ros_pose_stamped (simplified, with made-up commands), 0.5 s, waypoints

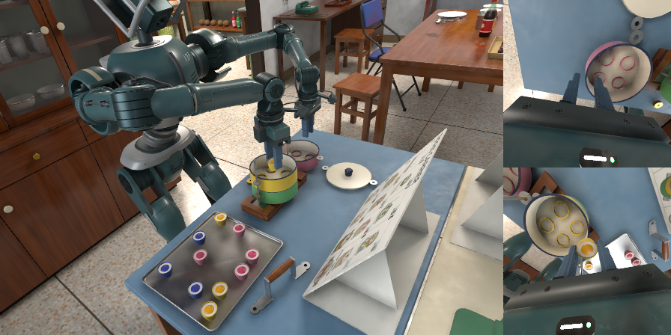R 466 -4 179, 0 -1 -100, 90 -44 0, 35. L 391 316 90, 0 -1 -100, 1 -100 1, 27. Base. Camera 899 -582 667, -55 61 -57, 79 61 -11
right_pose: {position: {x: 0.4663, y: -0.0042, z: 0.1790}, orientation: {x: 0.850, y: 0.527, z: -0.003, w: 0.002}}
right_gripper: {position: 0.0351}
left_pose: {position: {x: 0.3909, y: 0.3161, z: 0.0900}, orientation: {x: 1.000, y: 0.007, z: -0.001, w: 0.003}}
left_gripper: {position: 0.0273}
base: {forward: 0.0000, left: 0.0000, turn_left: 0.000}

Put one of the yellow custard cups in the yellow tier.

right_pose: {position: {x: 0.4500, y: 0.0747, z: 0.1574}, orientation: {x: 0.854, y: 0.520, z: 0.000, w: -0.001}}
right_gripper: {position: 0.0303}
left_pose: {position: {x: 0.3911, y: 0.3160, z: 0.0899}, orientation: {x: 1.000, y: 0.007, z: -0.001, w: 0.004}}
base: {forward: 0.0001, left: 0.0000, turn_left: 0.000}
